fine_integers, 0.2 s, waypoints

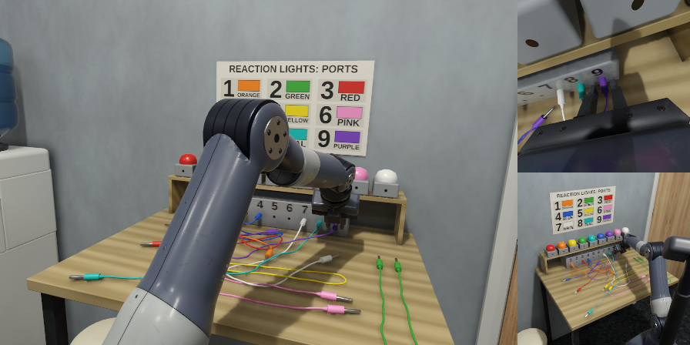R 721 -175 867, 67 0 -75, 0 -100 0, 26. Base. Camera -175 -219 1175, 94 28 -20, 29 -96 3
72132,-17544,86667,29312,-54,11196,2562,0,0,0

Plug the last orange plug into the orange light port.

70574,-17362,88176,29404,331,11213,2562,12,-5,1
